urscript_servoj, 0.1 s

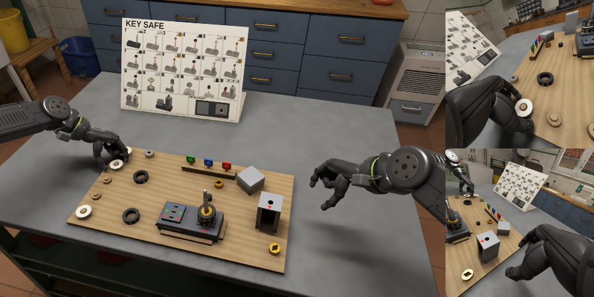R joints 109 72 -117 102 119 -42 -2, 508 -268 141, -17 37 -91, 90 43 0, 30, tips 13 10 105, 12 68 105, 6 37 62, -8 33 55, -18 33 50. L joints 83 48 -105 62 141 -54 -47, 581 264 28, -27 -27 -93, -71 71 0, 30, tips 12 -10 104, 13 -68 105, 5 -37 62, -8 -34 55, -18 -33 50. Torso joints 723. Base. Camera 82 -174 638, 70 18 -69, 24 -97 -1
servoj([1.9008, 1.2619, -2.0484, 1.7848, 2.0791, -0.7367, -0.0366]) # right
rq_move(160) # right
set_thumb([0.013, 0.010, 0.105]) # right
set_index([0.012, 0.068, 0.105]) # right
set_middle([0.006, 0.037, 0.062]) # right
set_ring([-0.008, 0.033, 0.055]) # right
set_little([-0.018, 0.033, 0.050]) # right
servoj([1.4450, 0.8463, -1.8368, 1.0806, 2.4578, -0.9408, -0.8193]) # left
rq_move(160) # left
set_thumb([0.012, -0.010, 0.104]) # left
set_index([0.013, -0.068, 0.105]) # left
set_middle([0.005, -0.037, 0.062]) # left
set_ring([-0.008, -0.034, 0.055]) # left
set_little([-0.018, -0.033, 0.050]) # left
set_torso([0.723])
set_base([0.000, 0.000, 0.0000])

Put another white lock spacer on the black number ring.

rq_move(158) # right
set_little([-0.018, 0.033, 0.049]) # right
servoj([1.4448, 0.8468, -1.8363, 1.0818, 2.4565, -0.9398, -0.8186]) # left
rq_move(163) # left
set_thumb([0.012, -0.013, 0.104]) # left
set_index([0.013, -0.066, 0.105]) # left
set_middle([0.005, -0.036, 0.062]) # left
set_ring([-0.008, -0.033, 0.055]) # left
set_little([-0.017, -0.033, 0.049]) # left
set_base([0.000, 0.000, 0.0001])
